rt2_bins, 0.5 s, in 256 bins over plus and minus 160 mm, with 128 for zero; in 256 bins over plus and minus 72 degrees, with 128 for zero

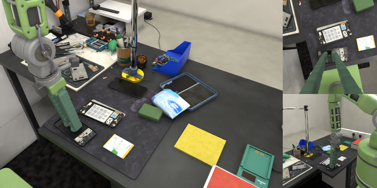R 477 -13 787, 13 -1 -99, -8 -100 0, 15. Camera 169 -486 1387, 63 39 -67, 54 -84 2

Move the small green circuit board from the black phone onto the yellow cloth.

0 128 128 157 128 128 128 229
